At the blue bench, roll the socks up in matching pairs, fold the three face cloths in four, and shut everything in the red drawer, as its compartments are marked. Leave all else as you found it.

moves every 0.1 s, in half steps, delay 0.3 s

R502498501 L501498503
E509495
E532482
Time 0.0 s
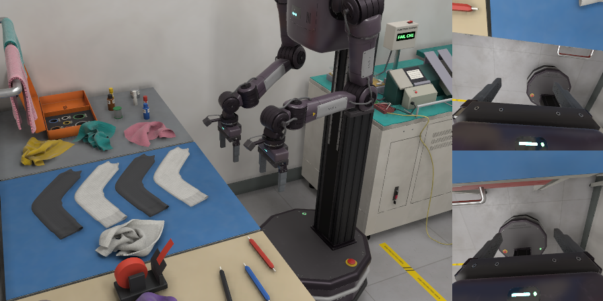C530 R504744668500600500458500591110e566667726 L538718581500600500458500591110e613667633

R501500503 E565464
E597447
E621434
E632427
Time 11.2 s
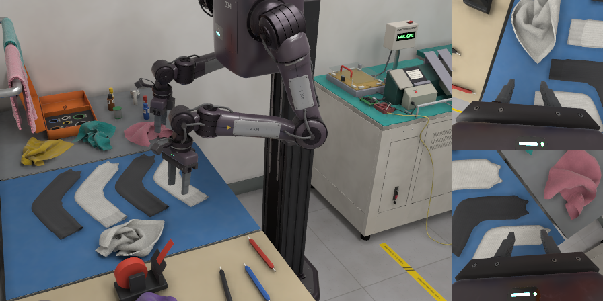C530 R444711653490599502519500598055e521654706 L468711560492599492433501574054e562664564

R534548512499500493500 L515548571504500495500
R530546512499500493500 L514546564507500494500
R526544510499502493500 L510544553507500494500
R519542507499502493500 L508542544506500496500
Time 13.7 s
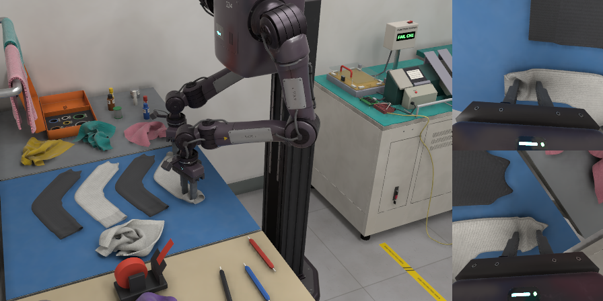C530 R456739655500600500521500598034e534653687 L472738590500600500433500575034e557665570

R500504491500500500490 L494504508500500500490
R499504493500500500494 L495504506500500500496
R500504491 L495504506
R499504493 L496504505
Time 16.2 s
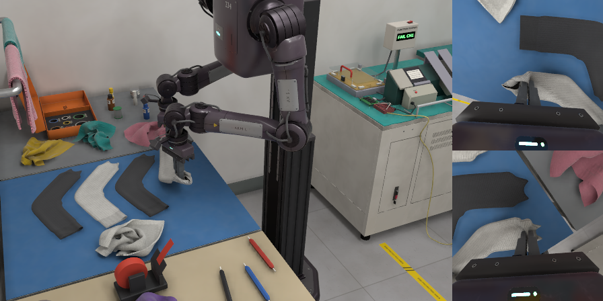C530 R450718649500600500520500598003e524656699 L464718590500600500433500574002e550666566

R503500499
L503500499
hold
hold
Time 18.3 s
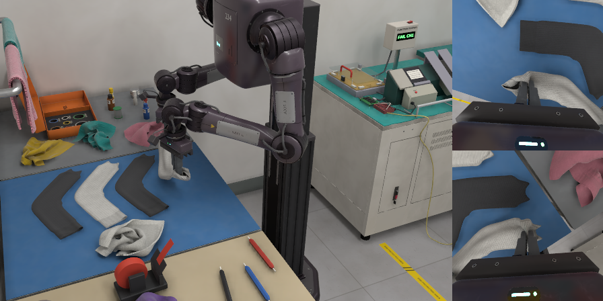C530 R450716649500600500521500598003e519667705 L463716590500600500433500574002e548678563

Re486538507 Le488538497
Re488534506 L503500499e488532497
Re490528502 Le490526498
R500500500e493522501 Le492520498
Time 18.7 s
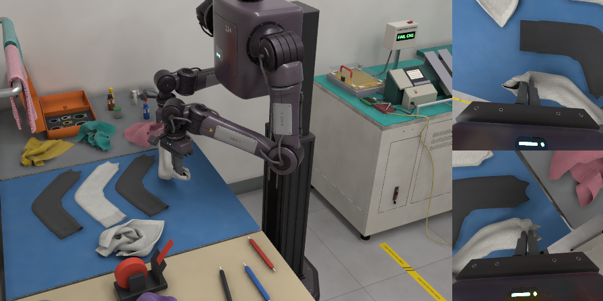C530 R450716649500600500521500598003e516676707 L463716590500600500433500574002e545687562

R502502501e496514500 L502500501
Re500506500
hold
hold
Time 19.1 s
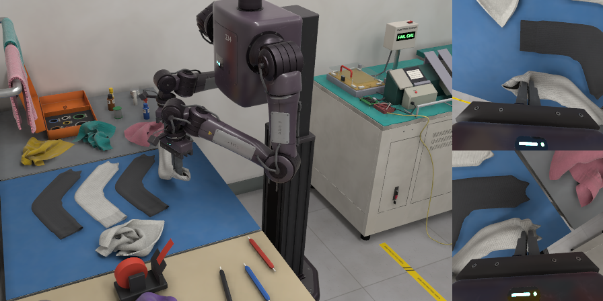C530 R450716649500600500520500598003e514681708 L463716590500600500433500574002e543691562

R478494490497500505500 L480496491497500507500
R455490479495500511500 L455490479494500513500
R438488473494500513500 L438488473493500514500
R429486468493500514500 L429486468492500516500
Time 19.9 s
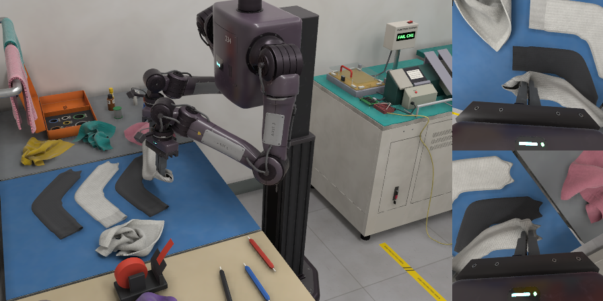C530 R432713642489599495520507598003e503687698 L446713582487599493434496575002e533691560

R431500468496500509500 L429498468495500511500
R433506468 L432504470
R432512470 L432512470
R432516470 L433518468
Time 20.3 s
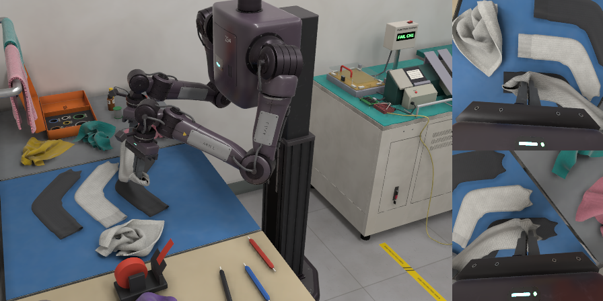C530 R415712635482598492520512597003e493691688 L429712575477597489434493575002e524689560

R437520470 L437520470
R442520473 L442520473
R453516478 L453516478
R464512483 L464512483
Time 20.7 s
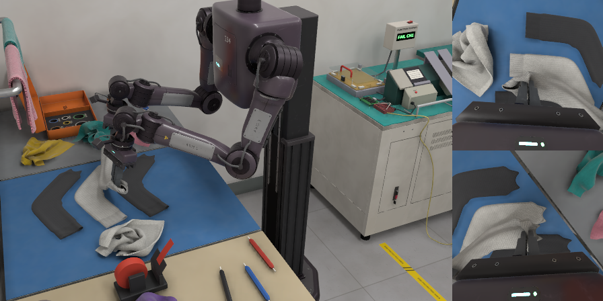C530 R400716628481598492519512597003e482691677 L413716568477597489434493575002e513687564

R480506491 L480506491
hold
hold
hold
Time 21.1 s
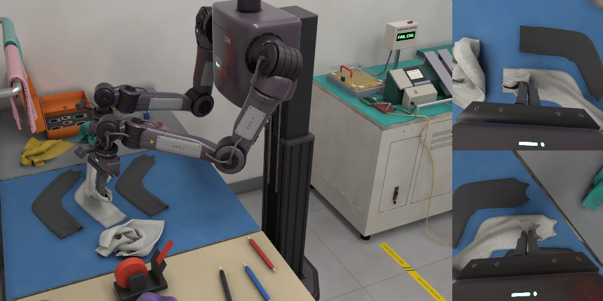C530 R391719624481598491519512597003e477690671 L404719565477597489434493575002e506684565

hold
hold
L501498498
L502498496
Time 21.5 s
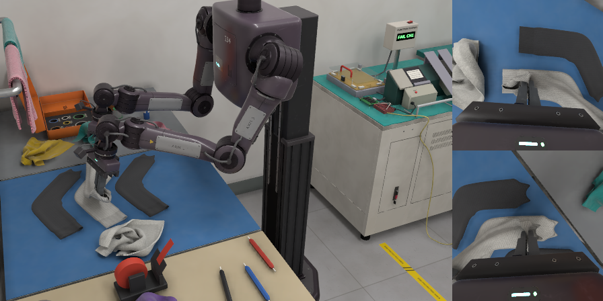C530 R391719624481598491519512597003e477690671 L405719565476597489434492575002e506684565

R503498499
hold
hold
hold
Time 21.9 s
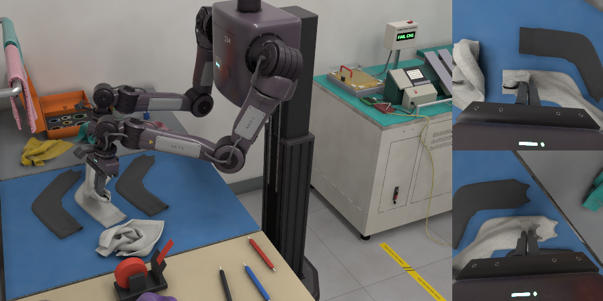C530 R391719624481598491519512597003e477690671 L405719564476597489434492575002e506684565

hold
R495506496 L495506497
R488516492 L489514495
R486522493 L487520494
R491526496 L490526493
R500528500 L499528497
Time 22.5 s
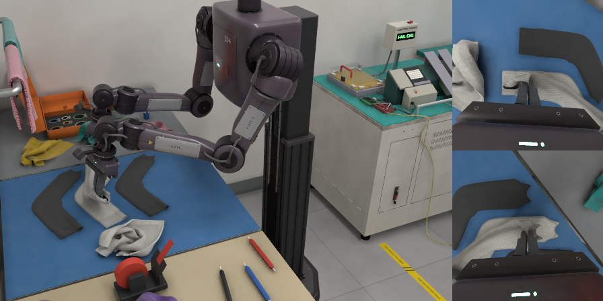C530 R390721623481598491519512597003e476690670 L403720564477597489434493575002e505683565

R510532502 L509530504
R515534505 L514534507
R516532508 L517534506
R514528507 L515528505
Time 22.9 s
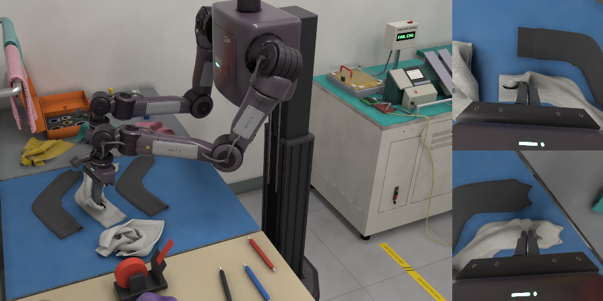C530 R389728623481598491519512597003e478691668 L402727563477597489434492575002e505684566

R514524504 L514524507
R514520504 L513520506
R511514505 L510514502
R505506503 L508508502
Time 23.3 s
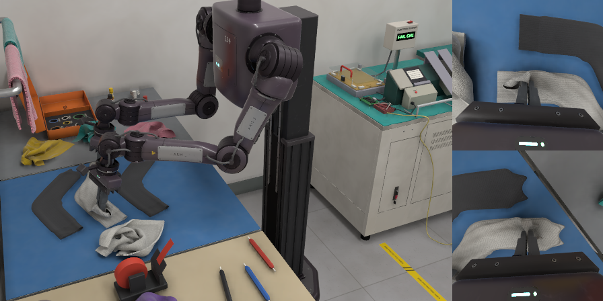C530 R392734624481598491519512597003e482691669 L405734565476597489434492575002e509685567

hold
R503500499
hold
hold
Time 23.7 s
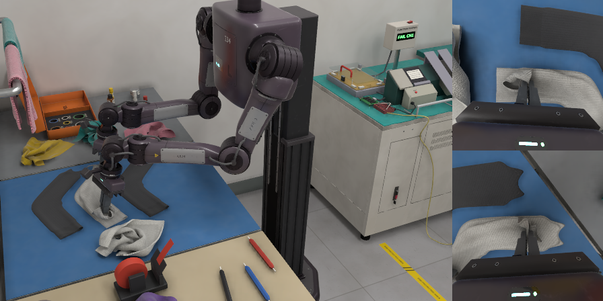C530 R393737625481598491519512597003e484692669 L406736565476597489434492575002e510686567

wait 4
R502498501500500500510 L503498499500500500510
R503498504500500500516 L505498498500500500516
R504498506 L507498494
R503498508500500500524 L507498494500500500524
R503498508 L507498494
R505498509500500500512 L508498493500500500514
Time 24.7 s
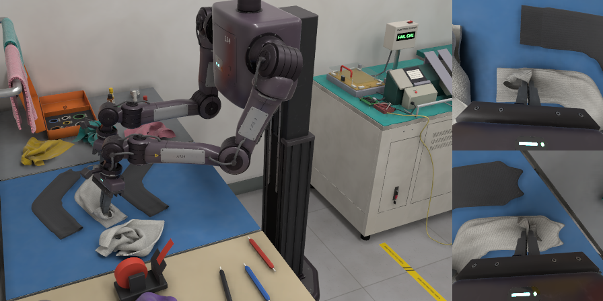C530 R393737625481598491519512597003e484692669 L407736565477597489434493575002e510686567

R505498509 L511498492
R504498511500500500508 L511498492500500500508
R504498511 L510498494
R505498509500500500509 L507498494500500500509
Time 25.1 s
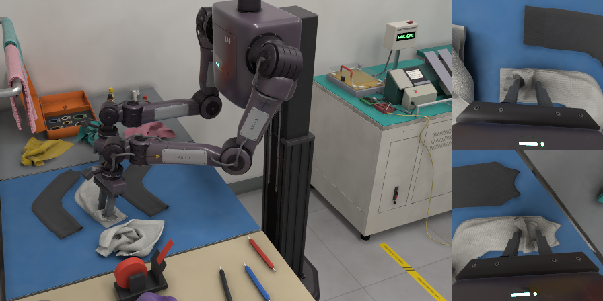C530 R393737627481598492519512597036e485692670 L408736563477597489434493575035e512686566

R505498509 L507498494
R503496508 L508496493500500500503
R502490505 L507490494
R503482504500500500505 L504482495499500502503
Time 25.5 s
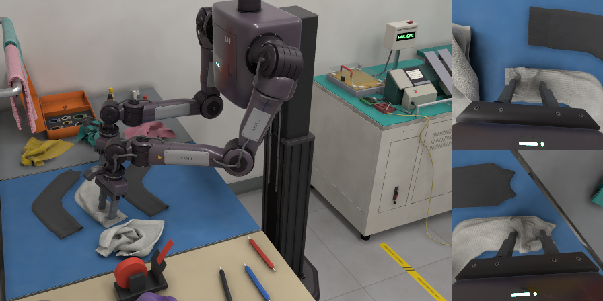C530 R394736629481598491519512597053e486692670 L409736562477597489434493575052e513687566

R505474504 L504474495
R504464506 L508464497
R507450512 L512450497
R512438517 L519440493
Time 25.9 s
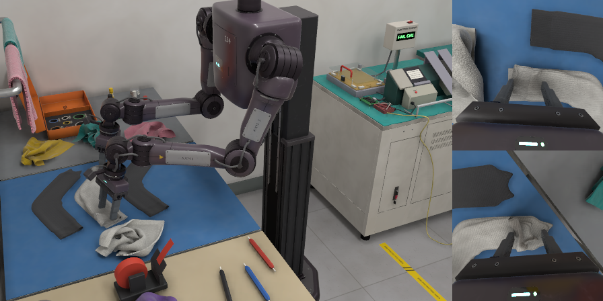C530 R394734631482598491520512597058e486692671 L410733561476596489434493575058e514687565

R516436518 L523436493
R516444518 L523444493
R509466513 L513466495
hold
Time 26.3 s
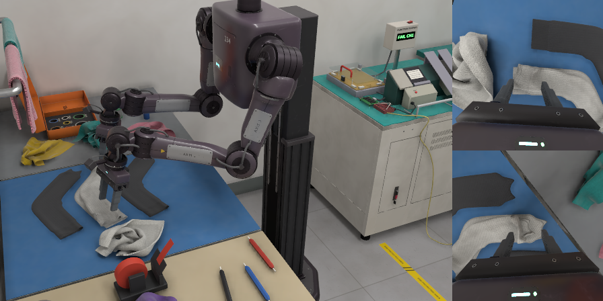C530 R396723633481598491519512597058e485692675 L413722560476596489434492575058e515687563

R500498500
L502500501
R503500499
R504508500e498512499 L504508500e496510505
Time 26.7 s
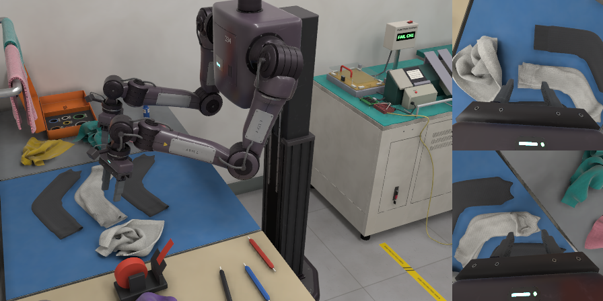C530 R397717636482598491520512597058e484692676 L415716559476596489434493575058e516687562

R503524499e498528499 L503524499e496526505
R502538501e496538498 L502538501e495538502
R500542500e498542499 L500542500e495540502
R502538501e496540498 L502538501e495540502
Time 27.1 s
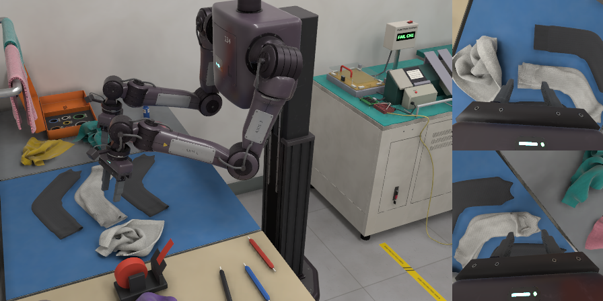C530 R397718636481598491520512597058e485693676 L416717559476596488434493575058e516688563

R503524499e496530498 L502524501e495530502
Re496512498 Le496512500
hold
R502498501 L504500500
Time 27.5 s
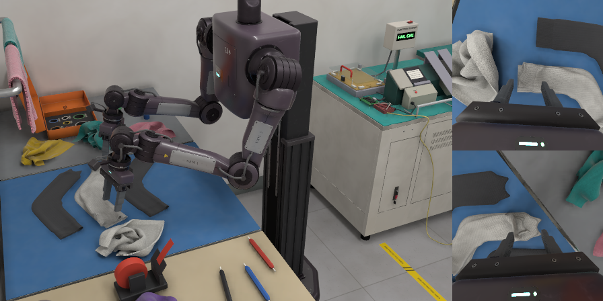C530 R397728636482598491520512597058e485703676 L415727559476597489434493575058e516699563

hold
hold
R476498486504500502500 L471498491497500501500
R446498470506502501497 L441498481495500502497
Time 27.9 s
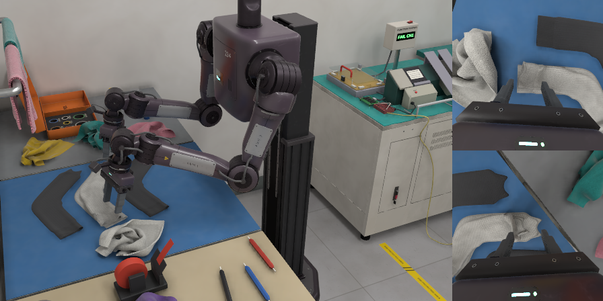C530 R397728636481598491520512597058e484703676 L416727559476596489434493575058e516699563

R422498459508502502500 L417498474493498501500
R413498455508500502500 L406500469493498501500
R414496453508500502500 L405496471493500501500
R419494455507500503500 L414494472492500503495
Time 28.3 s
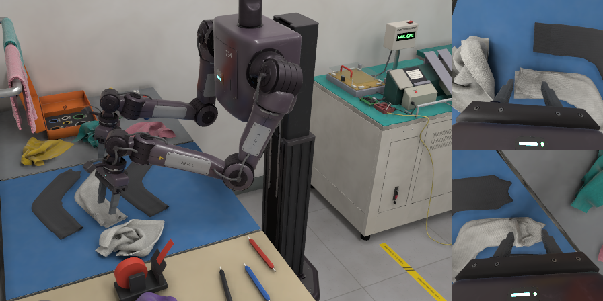C530 R389728631481598495520509597058e473701673 L407727556476596486434494575058e506694562

R433494464507500503500 L430494476491500505500
R451498472507502503500 L449498481494500504500
R471512482 L468512487496500503500
R485528491499500502497 L484528492
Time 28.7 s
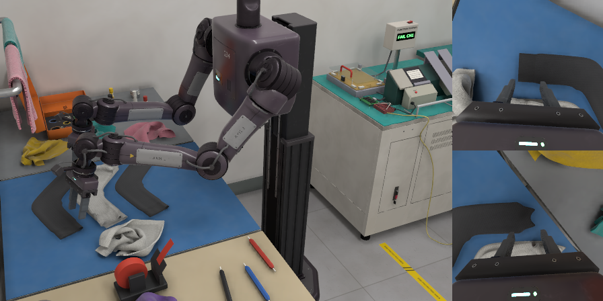C530 R369727622480598502521502598055e455693664 L386727550476595480433499575052e489682561

R494538495 L494538495
R495540496 L497540496
R499530497 L499528497
R503516499 L503516499
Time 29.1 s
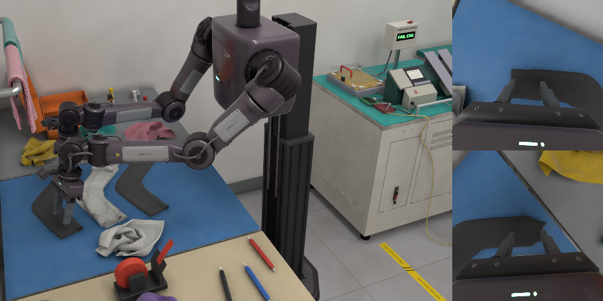C530 R363732618480598504521500598055e452690660 L379732547475594478433500575052e484677562

R504506502 L504506500
R502504501 L504504500
L504504500
hold
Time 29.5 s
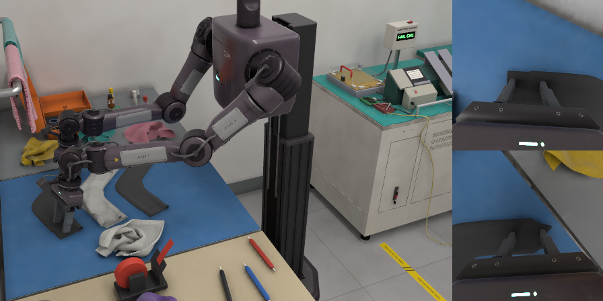C530 R362738618479598504521501598052e453691659 L378738547475594478433500575052e483676562

hold
hold
R503502499500500500490 L504504502500500500490
R502502496500500500490 L501504503500500500490
R502502492500500500490 L499504506501500498490
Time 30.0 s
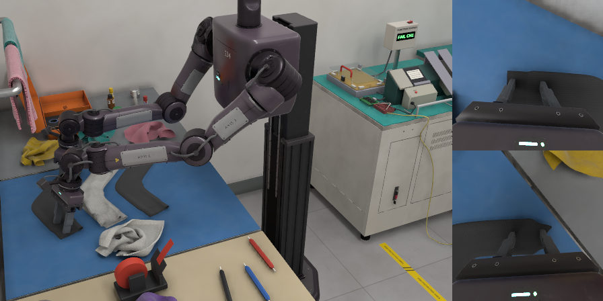C530 R362738618479598504521501598052e453690659 L378738547474594478433500575052e483676563

R501502489 L498502508
R500502491500500500490 L497502507500500500490
R501502489500500500490 L497502507502500501490
R501502489500500500490 L498502510502500501490
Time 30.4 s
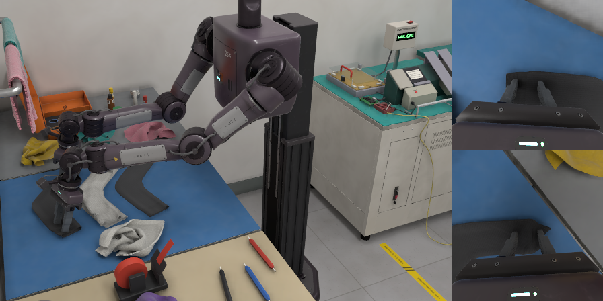C530 R362738617479598504521501598042e452690658 L377738548475594477433500575042e482675563

R499502488 L496502509500500500490
R501502489500500500490 L497502507500500500490
R501502489500498500490 L498502508500500500490
R500502491500498500490 L499502506500500500490
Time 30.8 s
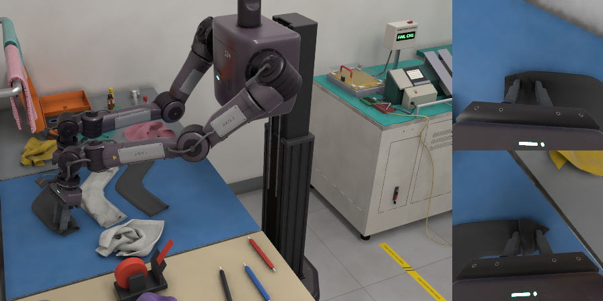C530 R361738615479598504521501598032e451689657 L376738549475594477433500574030e480673564

R502502492500500500490 L499502506502500501490
R501502494500500500490 L500502504502500501494
R502502496500500500490
R504502497500500500491 L504502502500500500504
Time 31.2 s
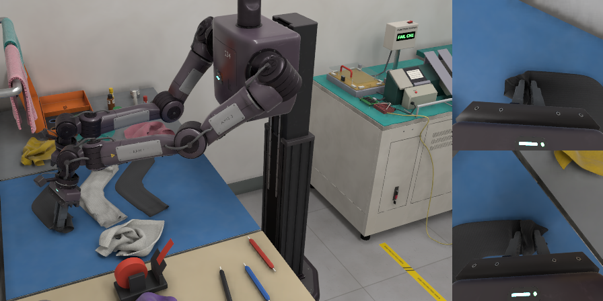C530 R361738613479598504521500598022e451688656 L375738551474594477433500574010e479671565

hold
R503502499500500500497
L504502502501500498495
hold
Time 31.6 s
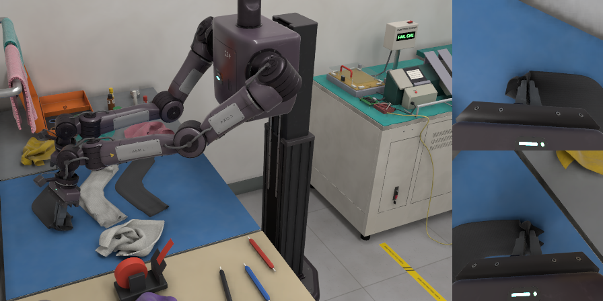C530 R361738612479598504521500598008e450688656 L375738551474594477433500574004e478671565

hold
hold
hold
hold
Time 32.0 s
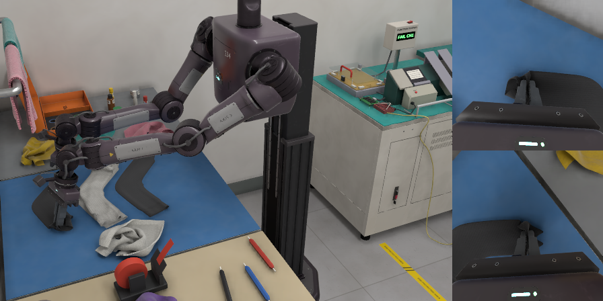C530 R361738612479598504521500598004e450688656 L374738551475594477433500574006e478670566

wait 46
R502498501 L504498502
R502486501e497480496 L504486502e496480503
R502468501e497464496 L504468500e496464503
R504450500e495456496 L506450501e497456501
R506448501e495456496 L508450502e498456499
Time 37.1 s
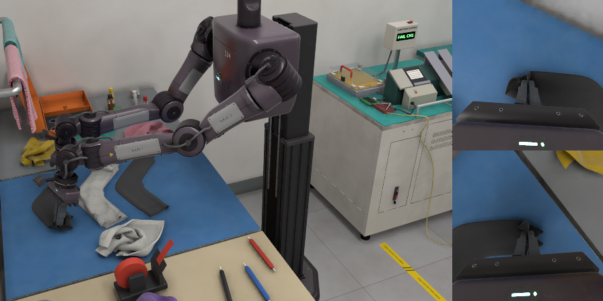C530 R361738612479598504521500598004e450687656 L374738551475594478433500574003e478669566

R504454500e495456496 L507454499e496454500
R502460501e494456495 L504458497e495452502
R502466501e494456495 L503464499e493452501
R503464499e495456496 L504462500e495454502
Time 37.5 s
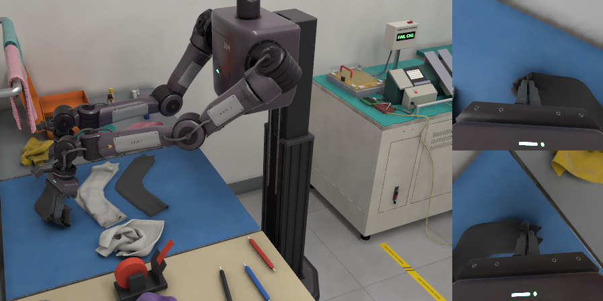C530 R361728612479598504521500598004e450678656 L375728552475594478433500574003e479662566

R503466499e496456494 L505466498e495452502
R504478502e496462494 L505480498e492454503
L504492500e492470503
Le494486504
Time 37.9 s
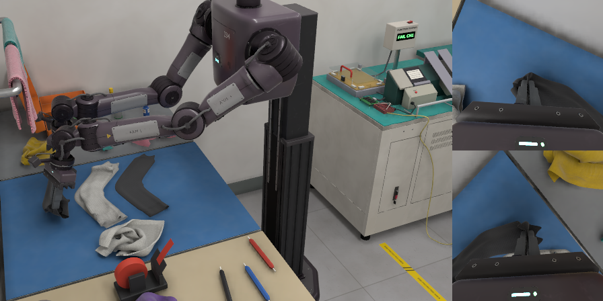C530 R361720612479598504521500598004e450670656 L374720551475594478433500574003e478653566

hold
hold
R503496499
hold
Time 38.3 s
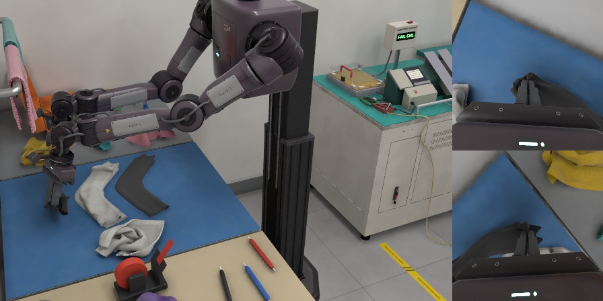C530 R361719612479598504521500598004e451668656 L374719551475594478433500574003e478650566

hold
hold
hold
R521486508 L525484507
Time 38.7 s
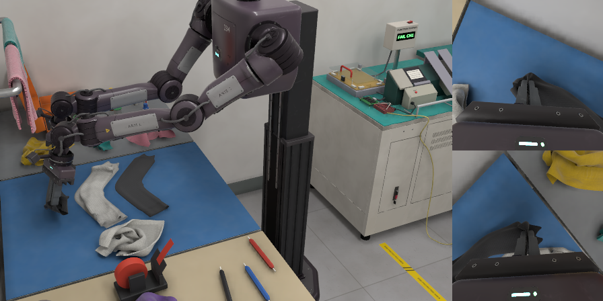C530 R361719612479598504521500598004e451668656 L374719551475594478433500574003e478650566

R541474517 L546472515
R555466524 L563466521
R562464527 L570462524
R567470527 L573470528500500500500
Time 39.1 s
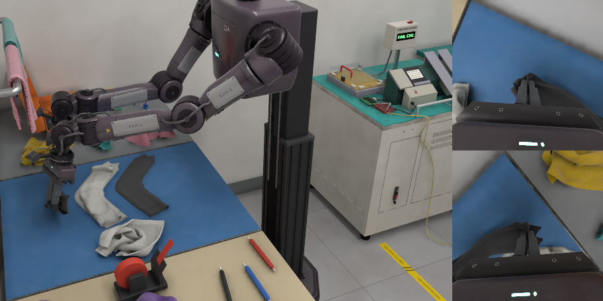C530 R363717613479598504521500598004e454671659 L377717553475594478433500574003e484658565

R567480527 L573480528
R571490532 L576490531
R577498534 L579498533
R581502534 L584502533
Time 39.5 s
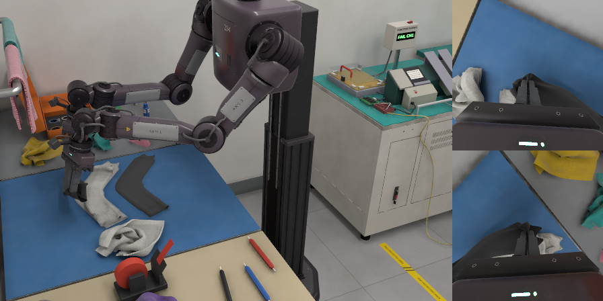C530 R377710619479598504521501598004e461677669 L392710558474594478433499574003e497670562

R583502535 L584502533
R578502532 L576504531
R567504527 L567506527
R553508523 L556510522
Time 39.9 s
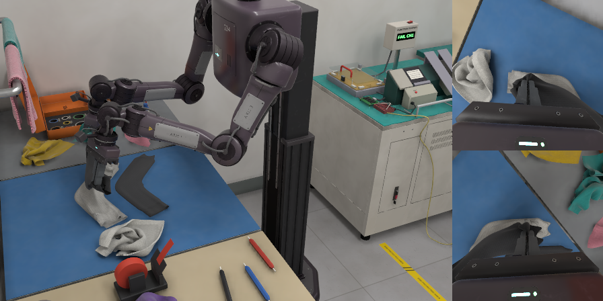C530 R394710626479598504521501598004e473681682 L409709566474594478433499574003e511676557

R544512519 L547514518
R541520517 L541520515
R539526516 L538526513
R535530514 L534532512
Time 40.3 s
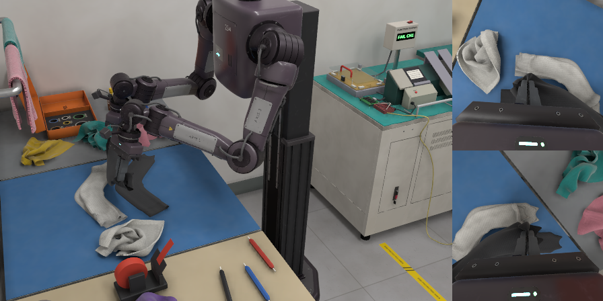C530 R407711632479598504521501598004e480681690 L422710571474594478433499574003e518678553

R530532512 L530534512
R524534509 L524532509
R521532508 L521532508
R515530505 L517530506
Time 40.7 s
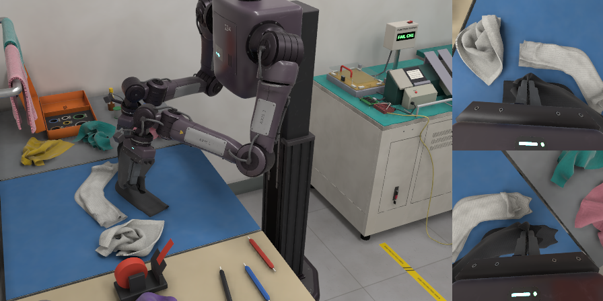C530 R416717636479598504521500598004e489680697 L431717575475594478433500574003e526679551

R514528504 L513528506
R511526505 L509528504
R509528504 L507528503
R507526503 L509526504
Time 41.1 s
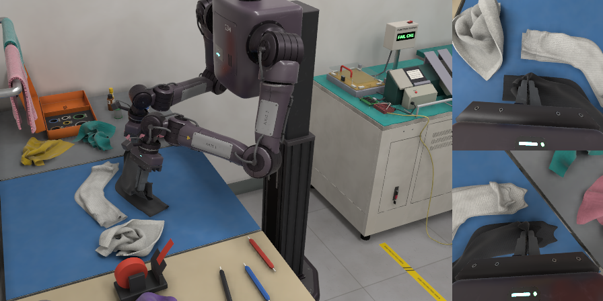C530 R419725637479598504521500598004e493680698 L435724576475594478433500574003e529680551

R509524504 L510524502
R512522503 L512522503
R514522504 L513522506
R514520504 L513520506
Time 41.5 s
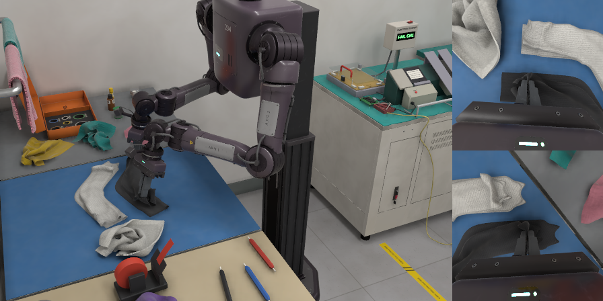C530 R421731638479598504521500598004e497680698 L436731577475594478433500574003e531680551

R511516505 L512514503
L506508501
hold
R503498499
